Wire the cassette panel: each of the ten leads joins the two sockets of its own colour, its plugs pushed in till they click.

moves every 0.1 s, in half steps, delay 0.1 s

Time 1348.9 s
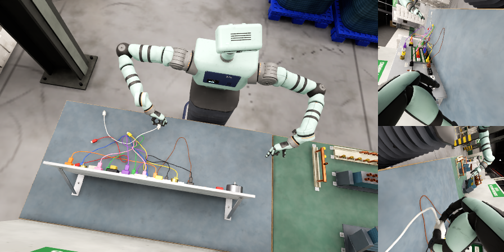C569 R474789358493587451599500487007t515526590i516552591m505538552e425736445 L638780316502587450600500504060t513510603i513411604m505463562e692744402

hold
hold
R507496489 L486498501498500500500
R518498474 L466498501494500501500
R532500453 L438498497490502499500
R545498434t502511495i501489494 L413498495488502499500
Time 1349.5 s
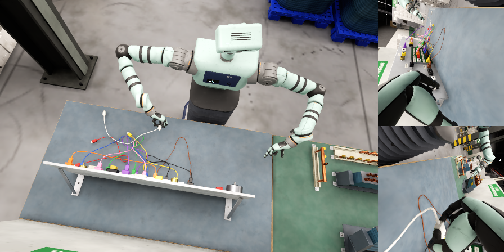C569 R476789355493587451599500487007t515526590i516552591m505538552e425736441 L635780316502586448600500504060t513510603i513411604m505463562e691745401

R555498421t502513494i502487493 L395498495484502501500e478536450
R563498412498502498500t502515493i502486492 L385498496482502502500e465558441
R565498410t502518491i502484490 L381498498482502500500e452570432
R565498410t503519489i499482488 L381498498482504502500e436578429
R558496407t504521487i499480486 L381498496482504502500e422580432
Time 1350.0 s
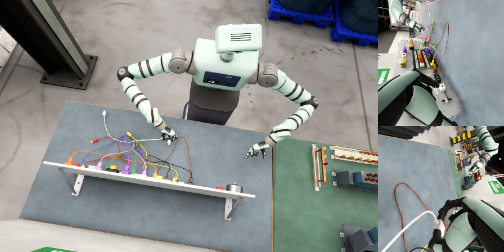C569 R491790333493587451599500486006t515526590i520551591m505538552e428750414 L606780313502577437600499503060t513510603i513411604m505463562e683756386

R550492403i502480486 L379498496480502502500e408576436
R536492403 L379498496480502502500e401572442
R522492404 L379500496482504502500e393564449
R511490413 L379500496482504502500e388554457
R504490425 L381500496482502500500e387546466
